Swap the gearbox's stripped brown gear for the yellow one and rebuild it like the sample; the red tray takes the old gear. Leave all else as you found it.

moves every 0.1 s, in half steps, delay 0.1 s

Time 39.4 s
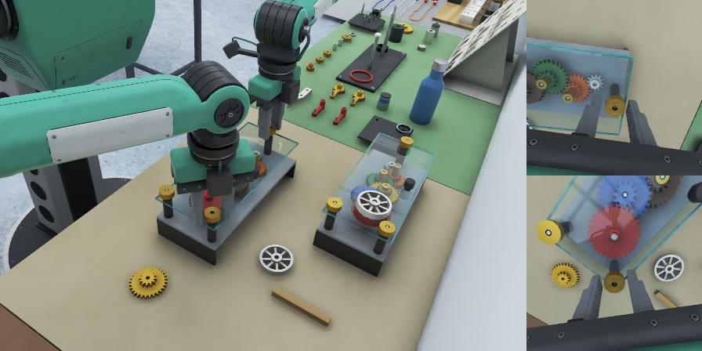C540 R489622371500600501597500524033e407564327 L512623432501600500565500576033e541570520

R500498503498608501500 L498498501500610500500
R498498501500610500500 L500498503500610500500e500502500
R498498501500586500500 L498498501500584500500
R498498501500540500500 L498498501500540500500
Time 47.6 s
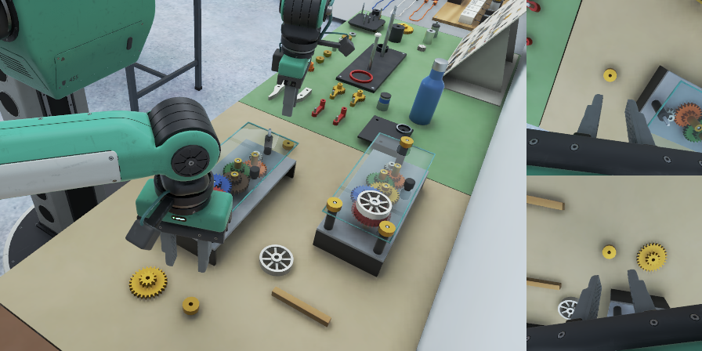C540 R482621349500600500402500521035e392567323 L521619450499600500471500404030e541566541

R477460558500536500500 L456450462500534500500
R475478565501536502500 L458472466500526500500
R474490570500534500500 L467490474500518500500
R473496573500534500500 L482498488500510500500
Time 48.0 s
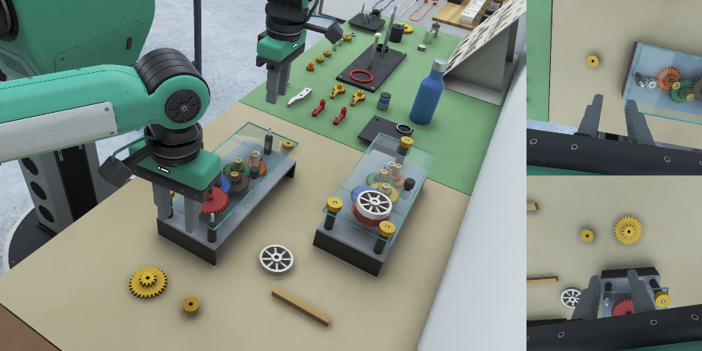C540 R477614364500600500413500549035e393563323 L512610442499600500449500414030e541561530

R473498573500534500500
R472498571501534502500
R474500567501534502500e521490505
R480508548500526500500
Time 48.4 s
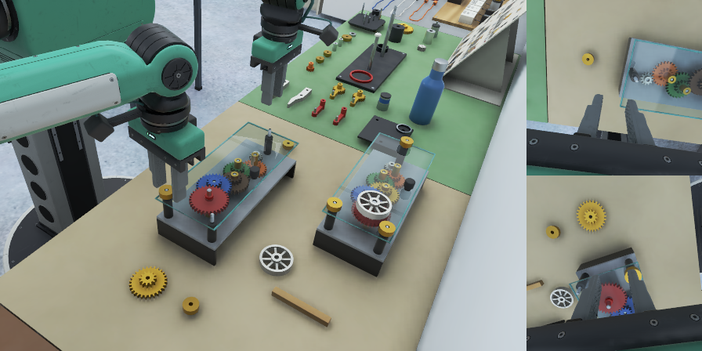C540 R472614378500600500426500567035e395563324 L512610441499600500448500415030e541561529

R486514529500516500500
R495512513
R498504504
hold
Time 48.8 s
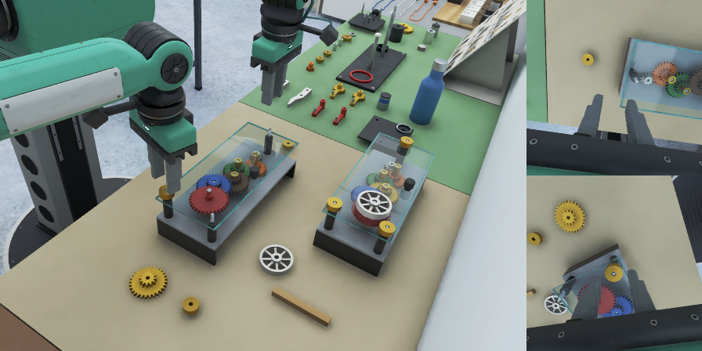C540 R470617383500600500433500575035e398562324 L512610441499600500448500415030e541561529

hold
R498512501
R498526501
R498530501
R498522501
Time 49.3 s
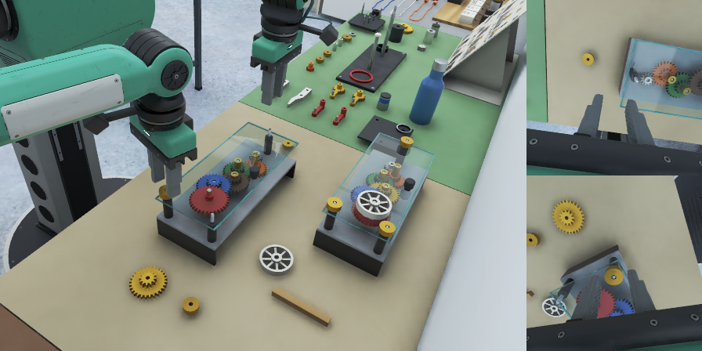C540 R470620383500600500433500574035e398565324 L512610441499600500448500415030e541561529

R500512503
hold
hold
R498498501500500500465
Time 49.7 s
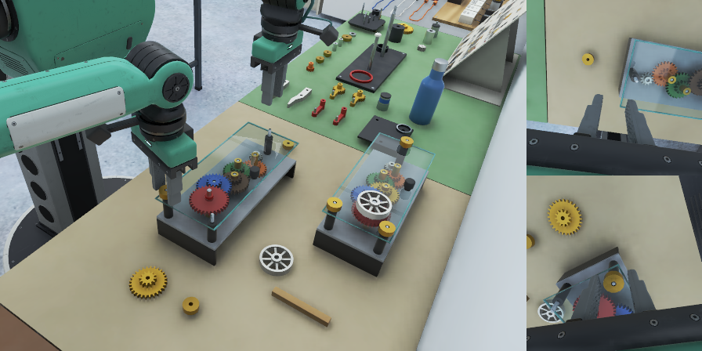C540 R470623383500600500433500574035e398566324 L512610441499600500448500415030e541561529

hold
hold
hold
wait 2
R498498501500460500500
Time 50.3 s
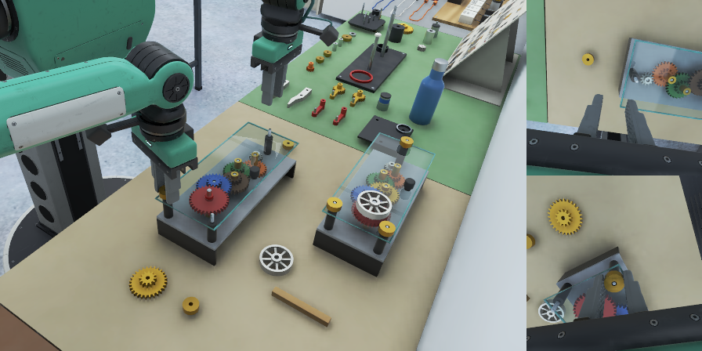C540 R470623383500600500433500574024e398565324 L512610441499600500448500415030e541561529

R498498501500418500500
R498498501500404500500e503500500
R498498501500404500500
R498498501500404500500 L498500501
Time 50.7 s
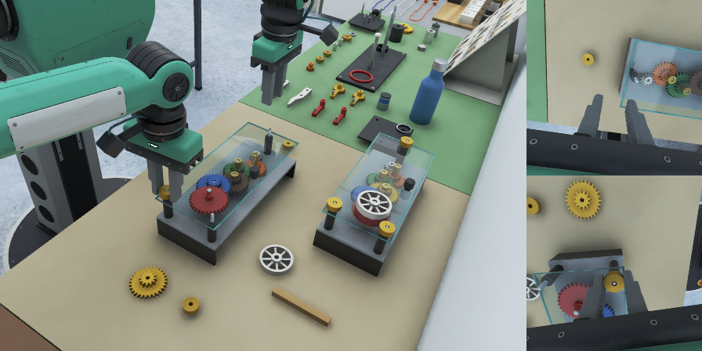C540 R470623383500600499404500526024e398566324 L512610442499600500448500415030e541561529

R498498501502402499500
R498498501502402499500e501500502
R498498501500404500500
R498498501500404500500
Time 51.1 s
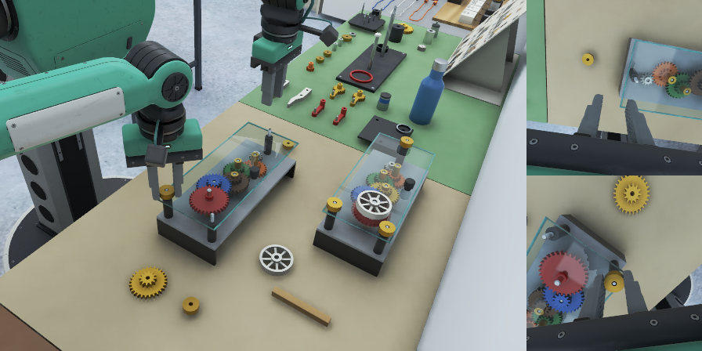C540 R470623383500600500407500463024e398566324 L512610441499600500448500415030e541561529

R498498501502404499500
R498498501502404499500e501500502
R498498501500402500500
R498498501502402499500
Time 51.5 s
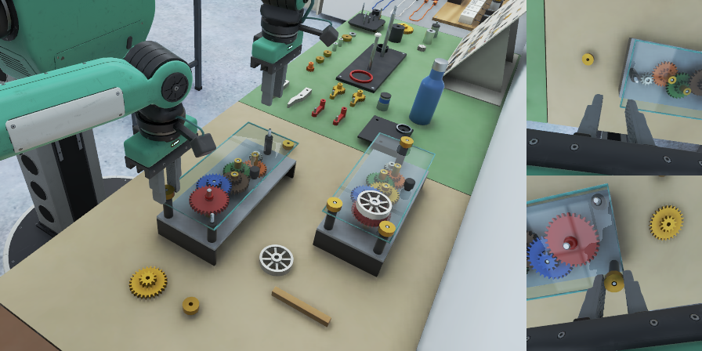C540 R470623383500600500464500407024e397567324 L512610441499600500448500415030e541561529

R498498501502404499500
R498498501502404499500e501498502
R498498501500410500500
R498498501500444500500
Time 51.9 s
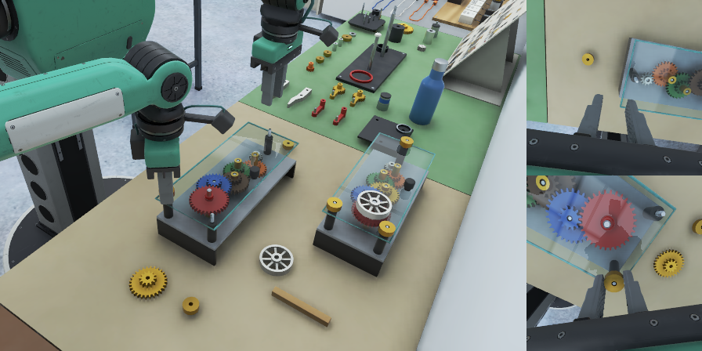C540 R470623383500600500527500404024e397567324 L512610441499600500448500415030e541561529

R498498501500480500500
hold
hold
R498498501500500500510
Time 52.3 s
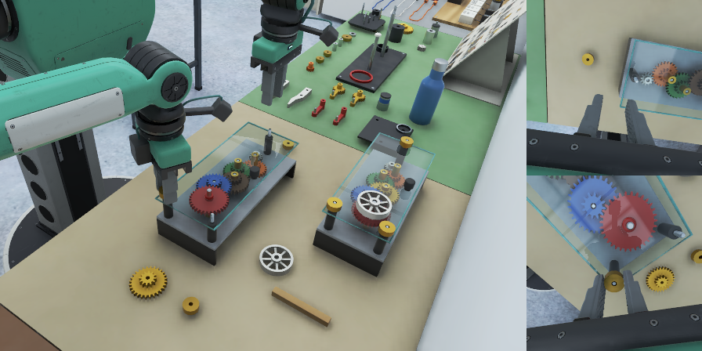C540 R470623383500600500550500413024e397567324 L512610441499600500448500415030e541561529

R498498501500500500509
hold
hold
R498498501500508500500
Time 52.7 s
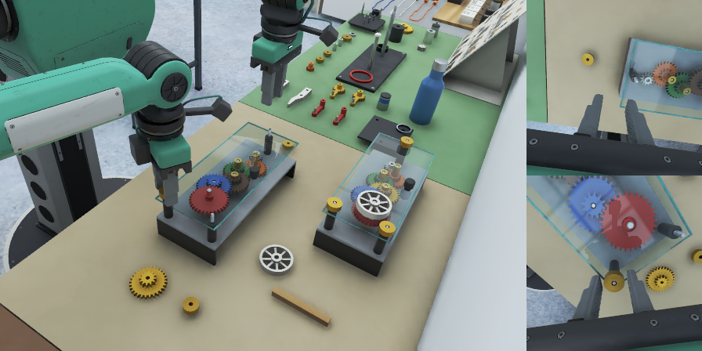C540 R470623383500600500550500413033e397567324 L512610441499600500448500415030e541561529

R498498501500546500500
R498498501500588500500
R500498503500606500500e503498500
R500498503500610500500
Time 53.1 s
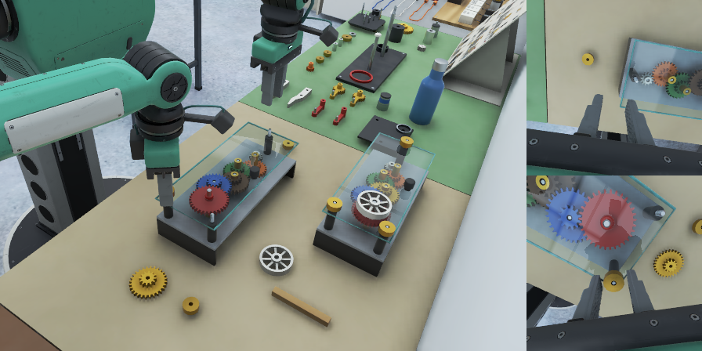C540 R470623383500600500498500400033e397567324 L512610441499600500448500415030e541561529

R498498501500610500500
R498500501498610501500e502498499
R498498501498610501500
R500498503500610500500
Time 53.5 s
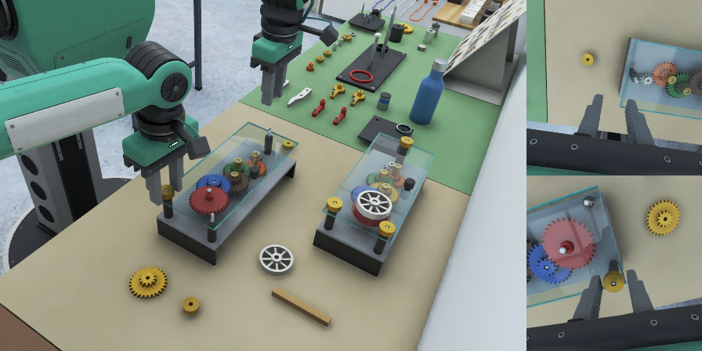C540 R470623383500600500424500435033e398567324 L512610441499600500448500415030e541561529

R498498501500610500500e500498500
R498498501498610501500
R498498501497610500500
R500498503499610498500e504498502
